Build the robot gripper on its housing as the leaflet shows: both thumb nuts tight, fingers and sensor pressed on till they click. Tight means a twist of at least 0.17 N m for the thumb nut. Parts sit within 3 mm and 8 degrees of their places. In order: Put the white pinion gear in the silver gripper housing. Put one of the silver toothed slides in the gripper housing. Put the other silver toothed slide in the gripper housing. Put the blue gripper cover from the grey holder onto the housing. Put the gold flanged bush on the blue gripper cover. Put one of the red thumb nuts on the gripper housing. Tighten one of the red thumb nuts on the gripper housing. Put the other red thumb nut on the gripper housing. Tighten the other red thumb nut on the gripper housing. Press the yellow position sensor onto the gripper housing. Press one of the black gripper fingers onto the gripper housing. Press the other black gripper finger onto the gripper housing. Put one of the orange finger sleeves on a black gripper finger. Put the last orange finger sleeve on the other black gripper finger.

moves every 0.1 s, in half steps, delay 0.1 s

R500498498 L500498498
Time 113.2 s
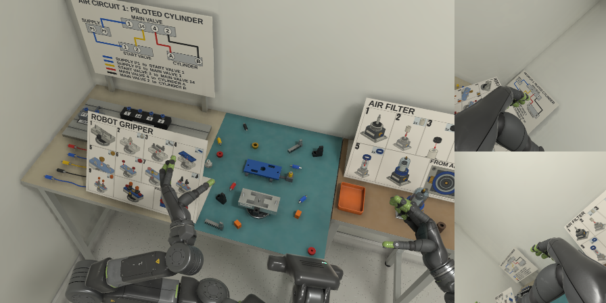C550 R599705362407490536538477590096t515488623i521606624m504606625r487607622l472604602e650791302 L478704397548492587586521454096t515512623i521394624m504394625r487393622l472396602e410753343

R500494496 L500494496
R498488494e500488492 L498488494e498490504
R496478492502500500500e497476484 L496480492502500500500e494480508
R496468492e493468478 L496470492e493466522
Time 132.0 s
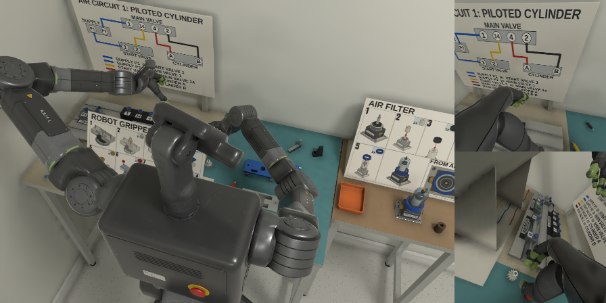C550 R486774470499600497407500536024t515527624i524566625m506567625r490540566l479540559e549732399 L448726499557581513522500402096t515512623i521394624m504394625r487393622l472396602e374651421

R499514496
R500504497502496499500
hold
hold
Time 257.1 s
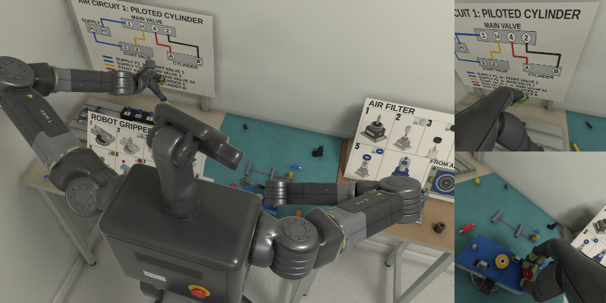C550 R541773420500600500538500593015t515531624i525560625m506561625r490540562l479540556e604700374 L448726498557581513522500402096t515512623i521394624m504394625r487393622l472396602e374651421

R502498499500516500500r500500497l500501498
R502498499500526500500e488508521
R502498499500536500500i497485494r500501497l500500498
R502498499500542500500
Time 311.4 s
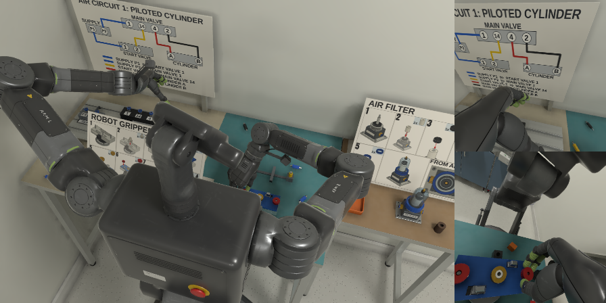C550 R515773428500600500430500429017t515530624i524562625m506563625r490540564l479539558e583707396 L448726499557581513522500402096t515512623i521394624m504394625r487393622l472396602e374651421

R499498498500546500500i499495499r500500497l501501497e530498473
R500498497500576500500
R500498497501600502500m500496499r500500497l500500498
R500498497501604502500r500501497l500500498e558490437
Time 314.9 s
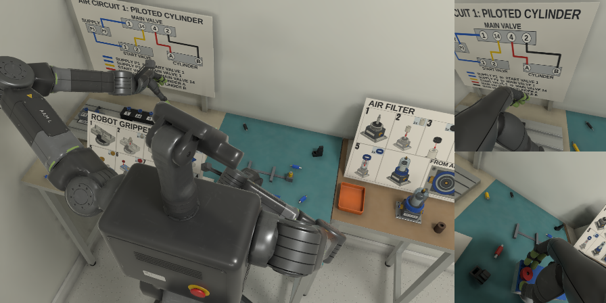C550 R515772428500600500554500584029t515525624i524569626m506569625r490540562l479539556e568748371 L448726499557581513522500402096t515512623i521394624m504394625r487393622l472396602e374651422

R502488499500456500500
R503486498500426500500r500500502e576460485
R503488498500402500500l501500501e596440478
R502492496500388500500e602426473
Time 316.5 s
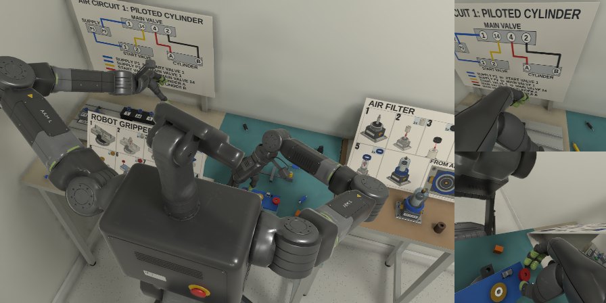C550 R515770428500600501413500450029t515525624i524569626m506569625r490540566l479539560e587715388 L448726499557581513522500402096t515512623i521394624m504394625r487393622l472396602e374651422

R500514497500438500500e458496544
R502508499
R503502498499492498500t500505500i500494500m500495500
hold
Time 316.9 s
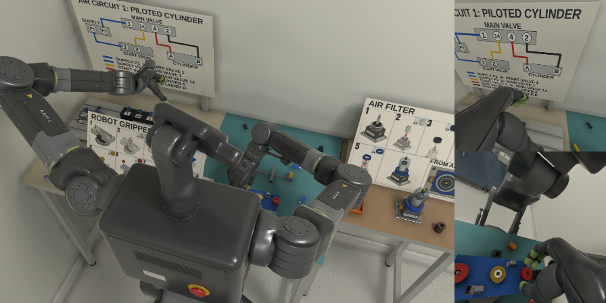C550 R515772428500600500430500428027t515526624i524568626m506568625r490540566l479539560e582715393 L447726499557581513522500402096t515512623i521394624m504394625r487393622l472396602e374651421

R500500497t500505500i500494500m500495500
Rt500499500i500494500m500495500
Ri500499500m500495500
Rt501503499i499498499m500499499
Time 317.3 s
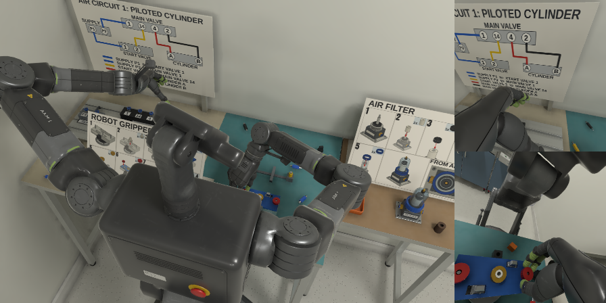C550 R515772428500600500430500428020t515527625i524562626m506562626r490540566l479539560e582715393 L448726499557581513522500402096t515512623i521394624m504394625r487393622l472396602e374651421

Rt501510498i499497499m500499499r500501498l500500499
Rt501515496i499494498m500497498r500500497l500500497
R502498499500516500500t501515496i499493498m500495498r500500497l501500497
R500498497500542500500r500500497
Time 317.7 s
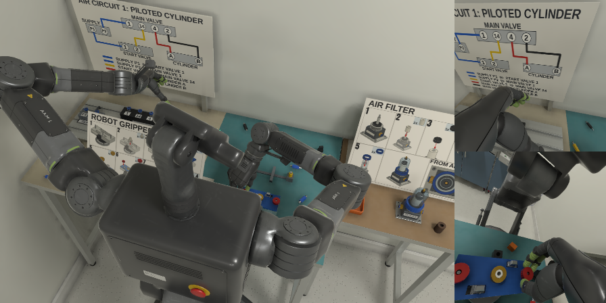C550 R515773428500600500425500434018t515530624i524562626m506563625r490540563l479539557e582715393 L448726499557581513522500402096t515512623i521394624m504394625r487393622l472396602e374651421

R500498497503570500500m500494498r500500497l501501497
R500498497503596500500r500500497
R502498499501606502500r500500497l500500498e559500428
R502498499501608502500r500501497l500500498
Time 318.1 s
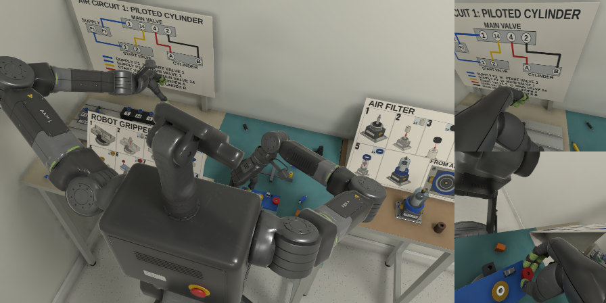C550 R515773428500600500401500484018t514530624i524562626m507563625r490540560l479540554e593717381 L448726498557581513522500402096t515512623i521394624m504394625r487393622l472396602e374651421

R502498499500604500500e536508438
R499498498500602503500e513548430
R499498498500604503500r500501498l500501498e484590422
R502498499500610500500e457610425
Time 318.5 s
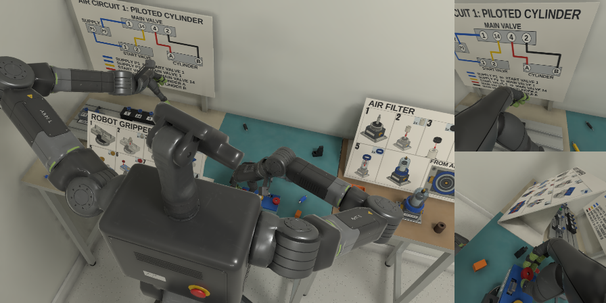C550 R515773428500600500415500553017t514529624i524561625m507563625r490541558l479540552e596725367 L448726499557581513522500402096t515512623i521394624m504394625r487393622l472396602e374651421

R502498499500616500500
R502498499502618499500t504513497m499493497r499501499l500501499
R503498500500618497500
R503498500499618498500
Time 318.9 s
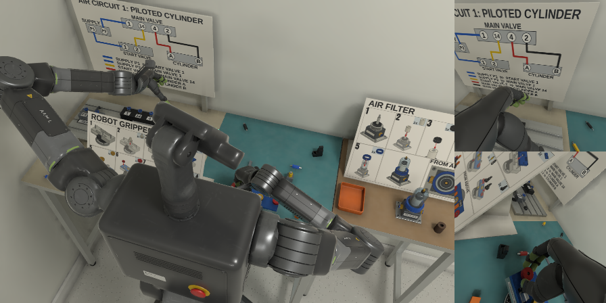C550 R515773428499600500480500598017t515530624i524561626m506563625r490542556l478541551e583743360 L447726498557581513522500402096t515512623i521394624m504394625r487393622l472396602e374651422

R502498499499614498500
R502498499499600498500
R502498499499578498500
R500498497499544498500
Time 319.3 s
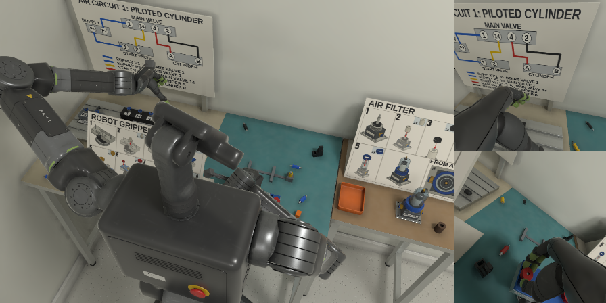C550 R515773428499600501547500588017t515529624i524561625m506562625r490542556l478541551e563754362 L447726499557581513522500402096t515512623i521394624m504394625r487393622l472396602e374651422

R500498497499518498500
hold
R502498499499500498500
hold
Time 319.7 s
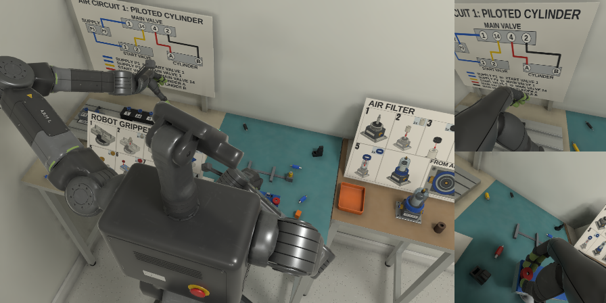C550 R515773428499600500554500584017t515529624i524561626m506562625r490542556l478541551e560755363 L448726498557581513522500402096t515512623i521394624m504394625r487393622l472396602e374651422

Rt501507498i499497499m500497499
Rt500501500i500501500m500499500
Rt500499500m500501500
Rt500499500i500502500m500502500
Rt500498500i500502500m500502500
Rt500498500i500503500m500503500
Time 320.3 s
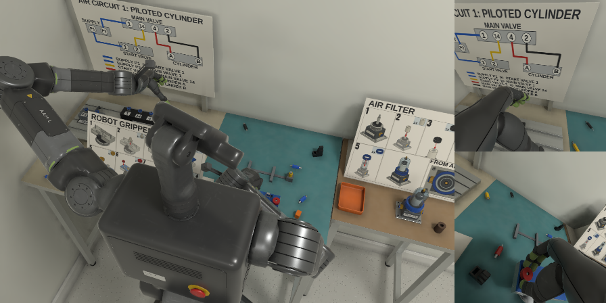C550 R515772428500600500554500584022t514527625i524564626m506564625r490542556l478541551e560755363 L448726498557581513522500402096t515512623i521394624m504394625r487393622l472396602e374651422

Rt501496500i500505500m500504500r500500503l500499503
Rt501498500r500499504
Rr501497504l501498506
Rr500499505l501499504
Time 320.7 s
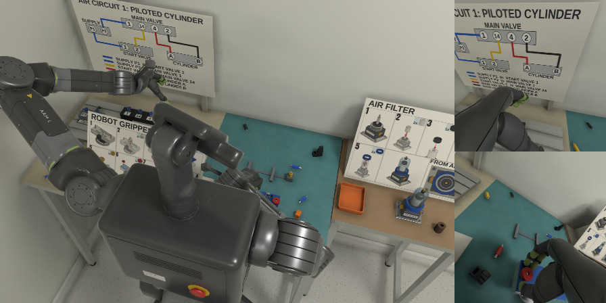C550 R515772428500600500554500584029t515524625i524569626m506568625r490541560l478540554e560755363 L448726499557581513522500402096t515512623i521394624m504394625r487393622l472396602e374651422

R502496499r500500504
R502494499r500501503l500500502
R502490499500486500500r500500502
R502488499500460500500r500500502l500500502e546484498
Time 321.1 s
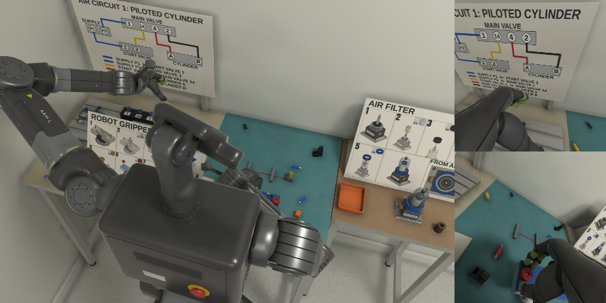C550 R515772428500600500551500586029t515524625i524569626m506568625r490541564l478539558e561755363 L447726499557581513522500402096t515512623i521394624m504394625r487393622l472396602e374651422

R503486498500430500500e579468489
R503488498500404500500e601454482
R500492497501390502500r500500501e607440480
R500496497501384502500
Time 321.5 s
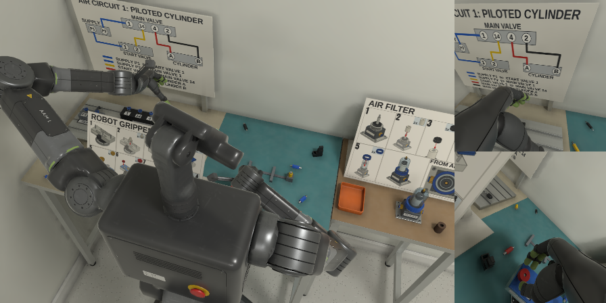C550 R515770428501600500482500598029t515524625i524569626m506568625r490541566l478539559e579746361 L448726498557581513522500402096t515512623i521394624m504394625r487393622l472396602e374651422

R500496497500384503500
R502496499500384503500
R502496499500386503500
R502498499500388503500
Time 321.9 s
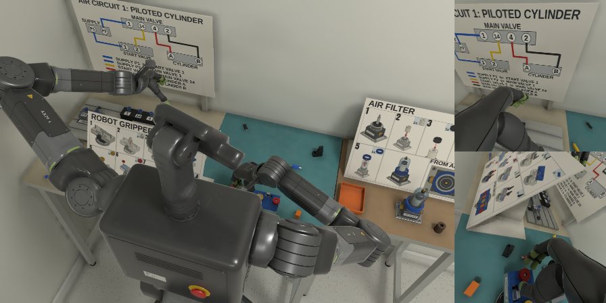C550 R515770428501600500423501563029t515524625i524569626m506568625r490541566l478539559e593731364 L448725498557581513522500402096t515512623i521394624m504394625r487393622l472396602e374651421

R502498499500388503500
R500498500500388503500
R499498498500384503500
R499500498500384503500
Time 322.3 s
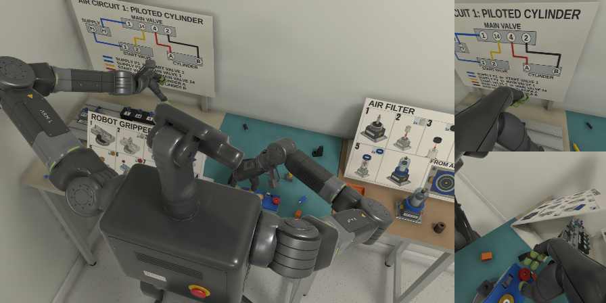C550 R515770428501600500401501489029t515524625i524569626m506568625r490541566l478539559e591725377 L448726499557581513522500402096t515512623i521394624m504394625r487393622l472396602e374651421

R500504497500390500500
R500512497500408500500
R500514497500436500500
R500510497499468498500
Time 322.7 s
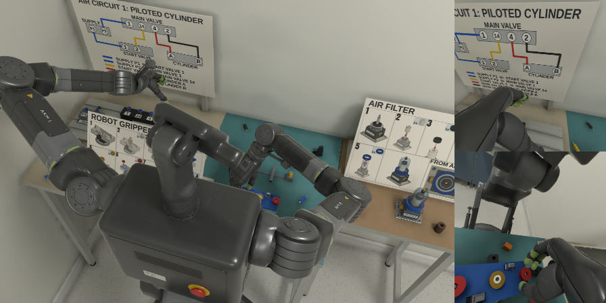C550 R515772428499600501429500429029t515524625i524569626m506568625r490541566l478539559e580723390 L447726499557581513522500402096t515512623i521394624m504394625r487393622l472396602e374651421

R502502496499492498500t500506500i500494500m501495500
R502500496
R502500496500500500500t500506500i500494500m500495500
Rt500500499i500494500m500495500
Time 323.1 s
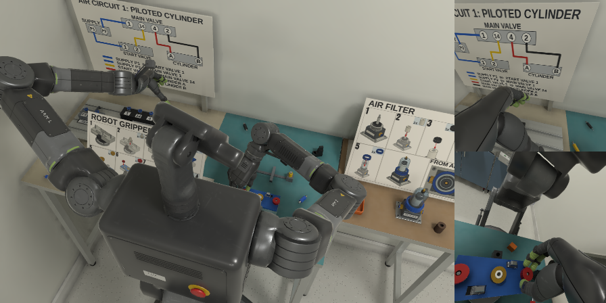C550 R515773428500600500430500429020t515528625i524563626m507564625r490541566l478539559e579723390 L448725499557581513522500402096t515512623i521394624m504394625r487393622l472396602e374651421

Ri500494500m500499500
Rt500504499i499498499m500499499
R502498499t500510498i499498498m500498498r500500499l501500499
Rt501513497i499497498m500496498r500500497l501500497
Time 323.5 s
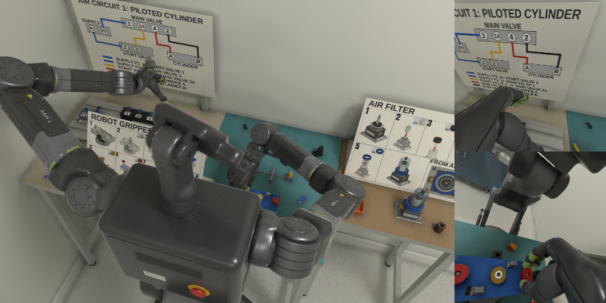C550 R515773427500600500430500428018t515528624i524561626m506563625r490541566l478539559e579723390 L448726499557581513522500402096t515512623i521394624m504394625r487393622l472396602e374651421

R502498499500512500500t501511498i499496499
R500498497500538500500i499495499r500500497
R500498497501568502500r500500497l501500498
R500498497501594502500l501501498
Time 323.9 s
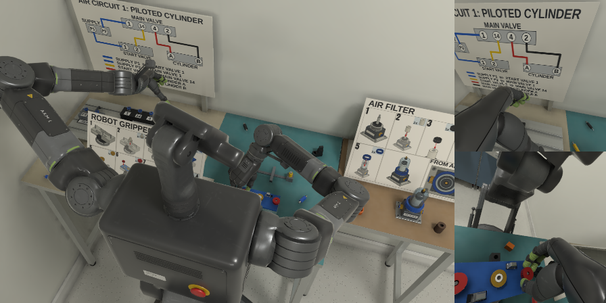C550 R515773428500600500415500448017t515530625i524561626m507563625r490540562l479540556e583724385 L448726499557581513522500402096t515512623i521394624m504394625r487393622l472396602e374651421

R502498499500608500500r500500497l500500498
R502498499500614500500t501510497m499495498l500500498
R499498498501614502500t502511497i499494498m499494498r500501497l500500498
R499498498501612502500t502512497i499493498l500501498e510540423
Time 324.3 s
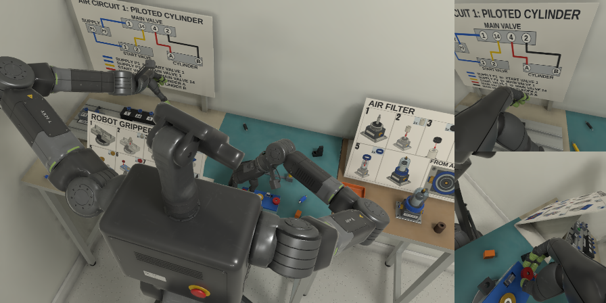C550 R515773428501600500403501523017t515530624i524562626m506563625r490540559l479540553e593728370 L448726498557581513522500402096t515512623i521394624m504394625r487393622l472396602e374651421

R502498499501612502500t502513497m500494498r500501498l500501498
R502498499500612500500t502513496r500501498
R500498500500616500500l500501499e449570466
R500498500500616500500i498492497r499501499
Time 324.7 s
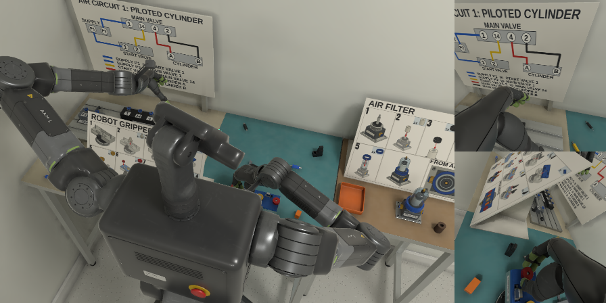C550 R515773428500600500448500585016t515530624i525561626m506562625r490542557l478541551e588739359 L448726499557581513522500402096t515512623i521394624m504394625r487393622l472396602e374651422

R502498499500616500500
R503498500499618498500
R502498499499610498500
R502498499500594497500
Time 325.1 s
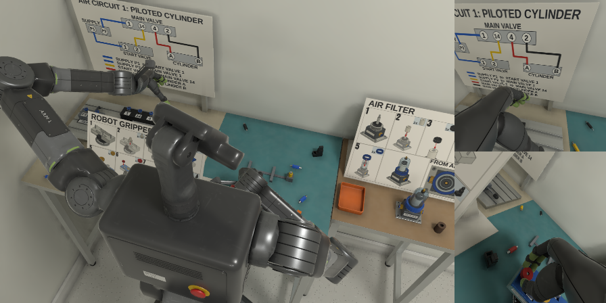C550 R515773428498600500525500597016t515530624i524561625m506562625r490542556l478542551e568754359 L447726498557581513522500402096t515512623i521394624m504394625r487393622l472396602e374651421

R502498499499568496500
R502498499498536497500
hold
Rt502510498i499495499m500496499r500501499
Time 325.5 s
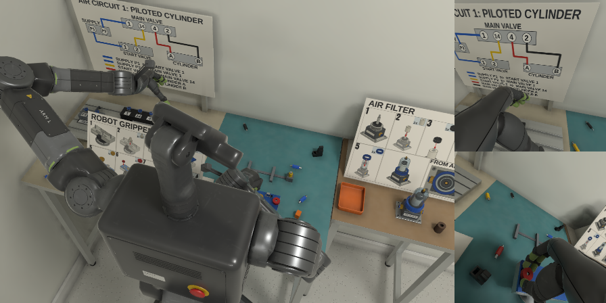C550 R515773428500600500554500584017t515530624i524561625m506562625r490542556l478542551e557757361 L448726499557581513522500402096t515512623i521394624m504394625r487393622l472396602e374651422

hold
Rt501509498i499496499m500497499
Rt500504499i499498499m500499499
Rt500500499i500500499m500500499r500499500
Rt500499500i500501500m500501500
Rt500499500i500502500m500502500
Rt500498500i500502500m500503500
